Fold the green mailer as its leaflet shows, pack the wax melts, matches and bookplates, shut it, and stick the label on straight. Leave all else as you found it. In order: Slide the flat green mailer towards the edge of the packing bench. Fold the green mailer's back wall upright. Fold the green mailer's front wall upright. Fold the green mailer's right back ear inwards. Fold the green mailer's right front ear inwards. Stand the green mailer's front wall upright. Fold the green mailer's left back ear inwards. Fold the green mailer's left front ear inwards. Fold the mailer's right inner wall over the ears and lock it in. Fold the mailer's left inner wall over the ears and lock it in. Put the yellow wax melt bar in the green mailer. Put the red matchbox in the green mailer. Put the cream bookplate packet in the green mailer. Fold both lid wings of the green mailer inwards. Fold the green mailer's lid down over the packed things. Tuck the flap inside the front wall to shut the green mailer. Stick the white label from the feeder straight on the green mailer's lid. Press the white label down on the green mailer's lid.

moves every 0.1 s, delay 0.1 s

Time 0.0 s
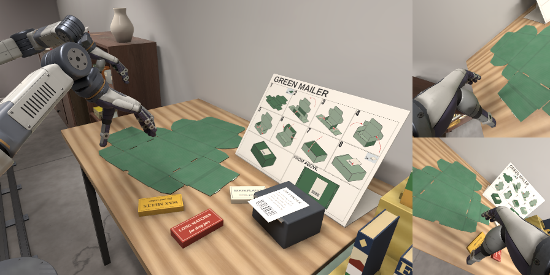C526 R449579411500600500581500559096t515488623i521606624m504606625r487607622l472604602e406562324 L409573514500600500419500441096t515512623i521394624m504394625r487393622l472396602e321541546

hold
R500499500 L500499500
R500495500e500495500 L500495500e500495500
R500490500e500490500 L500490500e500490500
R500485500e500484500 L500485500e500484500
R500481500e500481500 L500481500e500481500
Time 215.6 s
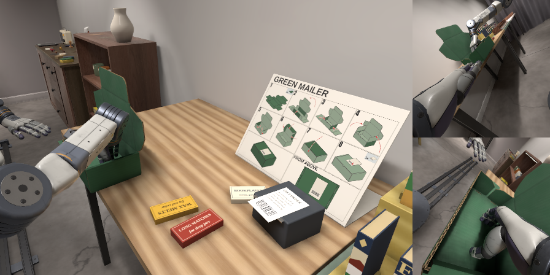C526 R422620440501600501447499585070t515504624i521590625m504588625r487590621l473588610e421574342 L333626487541590484417544534030t556396575i527356597m505347601r483355597l461379587e230553480

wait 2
Rm498508502
hold
L502500501
hold
Ri500499500m498509502
Rt500501501i500498501 L501501501
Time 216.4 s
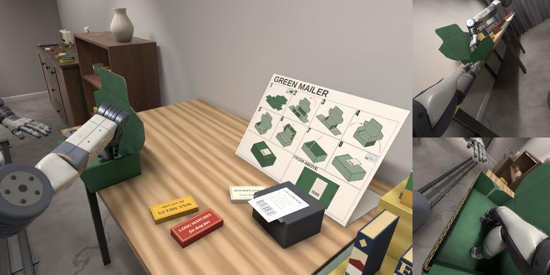C526 R422620440501600501447499585070t515504624i521589625m504588625r487590621l473588609e421574342 L333626487541590484417544534030t556396575i527356597m505347601r483355597l461379587e230553481

Rm497509502
hold
Ri500501500m498506501 Le500507491
Rt500505500i500498500m501498500 Le500514480
Rt501514500i500494500m501494500 Le502520472
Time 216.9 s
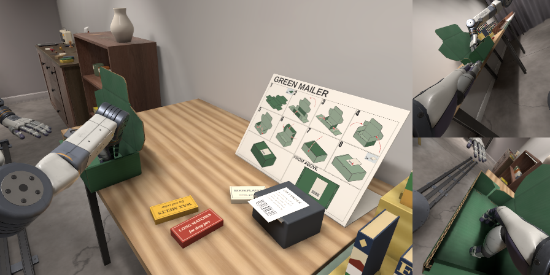C526 R422620441501600501447499585070t515505625i521589626m503591625r487590621l473588609e421574342 L334626487541590484417544534030t556396575i527356597m505347601r483355597l461379587e230554480

Rt501524498i500488500m501491500 Le504522470
Rt501525498 Le506524469
Rt501518498m500494500 Le507520473
Rt500502500i500494500m500499500
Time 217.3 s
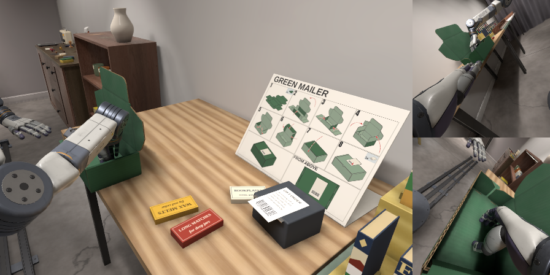C526 R421620441501600501447500585047t515523624i521586626m504584625r487590621l473588609e421574342 L333627487541590484417544534030t556396575i527356597m505347601r483355597l461379587e231562468

Rt500490501i500497500m500502500
Rt499477501i500503500m500505500r500499500
Rt499473500i500504499m500507500r501500500
Rt499472499i500505499m500507500
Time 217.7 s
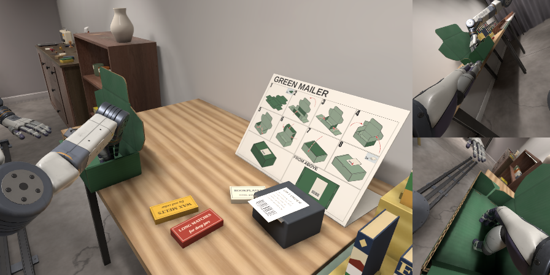C526 R421620441500600501447500585051t516520624i521586626m504586625r487590621l473588609e421574342 L333627487541590484417544534030t556396575i527356597m505347601r483355597l461379587e233565464

Rt499476498
Rt500491499i500504500m500504501 L511494499500499500500
Rt500505501i500503501r499500500 L527484499500497500500
R500508499t500510502 L541475499499496499500
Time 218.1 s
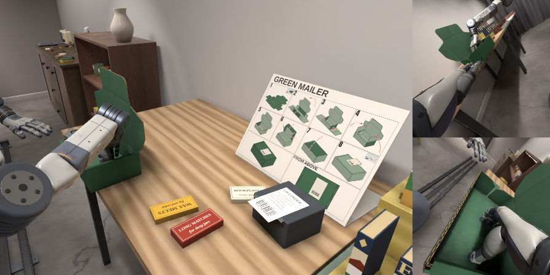C526 R422620440500600501447499585080t515495623i521589625m504590624r488590621l473589609e421574342 L336625487541590484416544533030t556396575i527356597m505347601r483355597l461379587e233565465

Rt500508501m500502502 L546472498499495499500
L546471498500495499500
Rt500504500 L546471498500495500500
L546472498500495499500
